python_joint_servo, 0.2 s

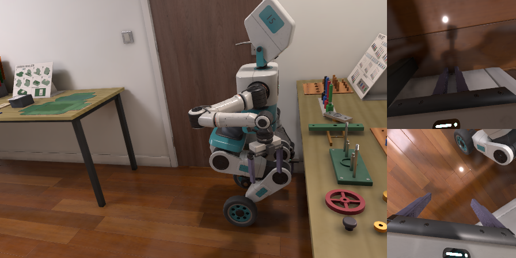R joints 96 146 -94 136 -94 93 -139, 100 -500 572, 0 0 -100, 77 64 0, 128. L joints 7 12 -8 18 0 -25 95, 216 410 17, 0 22 -98, -100 2 0, 20. Torso joints 20. Base. Camera 174 -1565 1264, -31 87 -39, 95 28 -13
right.servo_j([1.671, 2.540, -1.647, 2.380, -1.640, 1.618, -2.425])
right.gripper.move(0.128)
left.servo_j([0.122, 0.207, -0.131, 0.317, -0.006, -0.434, 1.666])
left.gripper.move(0.020)
torso.move(0.020)
base.move(0.000, 0.000, 0.000)

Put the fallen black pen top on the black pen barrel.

left.servo_j([0.130, 0.212, -0.128, 0.297, 0.006, -0.421, 1.650])
